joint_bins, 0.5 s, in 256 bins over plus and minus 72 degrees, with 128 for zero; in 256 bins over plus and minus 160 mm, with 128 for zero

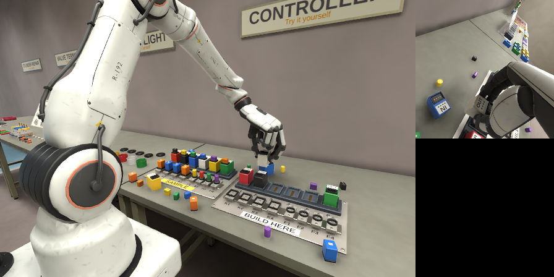R joints 2 23 99 -63 73 87, 634 -154 874, 1 1 -100, 3 -100 -1, 29, tips 21 39 176, 34 90 178, 8 89 178, -14 58 80, -31 59 73. Torso joints 421. Base. Camera -85 -353 1150, 82 51 -28, 52 -85 -4

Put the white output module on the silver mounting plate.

146 127 139 126 111 135 26 128 128 128 128 128 128 128 128 128 128 130 127 128 129 128 128 128 128 128
